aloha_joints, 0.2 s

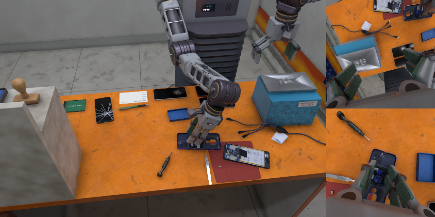R joints 52 -8 -5 56 -22 -113 100, 716 -213 39, -4 -34 -94, -99 13 -1, 34. L joints 107 29 -91 88 -75 97 -120, 581 75 269, 0 0 -100, 0 -100 0, 112. Torso joints 235. Camera 1297 -386 779, -71 7 -71, 11 99 -1
[1.870, 0.510, -1.595, 1.540, -1.317, 1.698, -2.097, 1.00, 0.916, -0.148, -0.094, 0.972, -0.380, -1.964, 1.744, 0.31, 0.235]

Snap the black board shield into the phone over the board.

[1.870, 0.510, -1.595, 1.541, -1.317, 1.698, -2.097, 1.00, 0.907, -0.149, -0.093, 0.962, -0.379, -1.945, 1.750, 0.31, 0.235]
